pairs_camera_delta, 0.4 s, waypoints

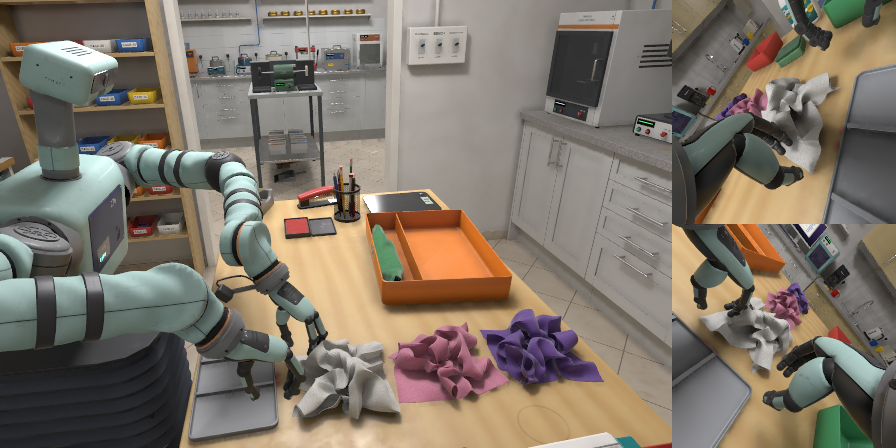R -90 231 612, 3 91 42, 98 -10 16, 32, tips 13 17 105, 18 62 106, 3 61 105. L -62 212 767, 3 91 42, -92 -14 36, 29, tips 11 -18 104, 19 -61 107, 3 -58 105. Base. Camera 1448, -3 -91 -41

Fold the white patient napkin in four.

R: rotation rx=+0.0 ry=-0.1 rz=-0.1 grip=+1 thumb thumb_x=+0 thumb_y=+0 thumb_z=+0 index index_x=+0 index_y=+0 index_z=+0 middle middle_x=+0 middle_y=+0 middle_z=+0 | L: position x=-1 y=+11 z=-1 rotation rx=-0.3 ry=+2.8 rz=+0.5 grip=+1 thumb thumb_x=+1 thumb_y=+1 thumb_z=+0 index index_x=-1 index_y=+1 index_z=-1 middle middle_x=+0 middle_y=-1 middle_z=+0 | base forward=+0 left=+0 turn_left=+0.0
